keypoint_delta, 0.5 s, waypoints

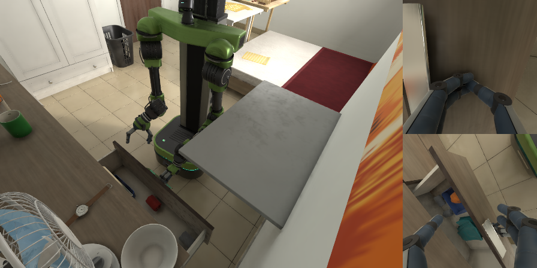R -299 865 734, -26 93 -25, 86 34 38, 98, tips 0 -58 145, 12 57 147, -12 57 147. L -171 1064 575, -61 30 -74, 19 95 23, 0, tips 0 0 143, 12 -2 145, -12 -3 145. Base. Camera 1487, 5 73 68, 100 -7 0

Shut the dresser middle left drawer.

R500500500505501501497498497t500500501i500500501m500500500 L452503444499497499498488498t500484491i500514493m500512494 B500500500
